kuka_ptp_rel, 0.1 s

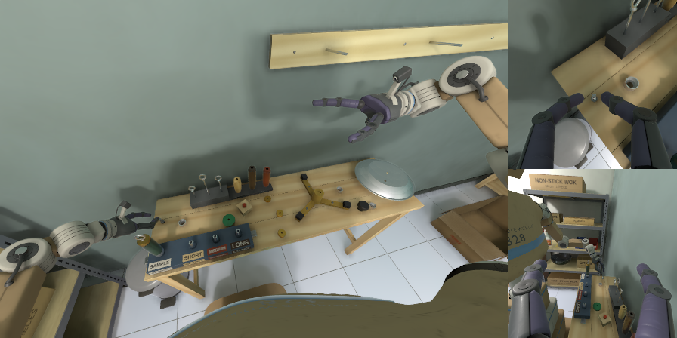R joints 62 63 -36 79 -82 65 121, 382 -282 485, -1 100 -7, 100 1 2, 126, tips 0 -74 146, 0 74 147. L joints 16 26 0 76 -59 -30 112, 489 290 75, 53 -41 -74, -62 -79 0, 24, tips 0 20 146, 0 -20 147. Torso joints 580. Base. Head -14 47. Camera 94 -21 689, 66 -17 -74, -25 -97 0

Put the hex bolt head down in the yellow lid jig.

L: PTP_REL {A1 0.48, A2 -0.74, A3 -0.92, A4 -2.50, A5 1.99, A6 0.75, A7 -2.24}
L: GRIP(23.6)
